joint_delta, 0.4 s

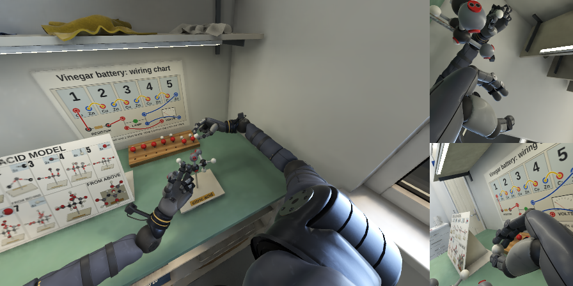R joints 22 55 -7 75 138 -63 -23, 561 -356 211, 5 94 -34, 90 11 41, 14, tips 16 31 124, 24 60 125, 6 62 125, -10 42 58, -22 41 53. L joints 62 12 -107 95 -110 -55 -30, 391 -170 257, -13 -32 94, -38 89 26, 33, tips 15 -23 124, 24 -71 125, 6 -71 126, -9 -40 66, -21 -39 60. Torso joints 710. Base. Head -42 38. Camera 114 -58 583, 58 -52 -62, -67 -74 0

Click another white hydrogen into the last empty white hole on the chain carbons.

R465490526660521599578486t500505499i499497500m500497499r500500500l500500500 L488479509521528465658499t500500500i500500500m500500500r500500500l500500500 B500500500 E500500
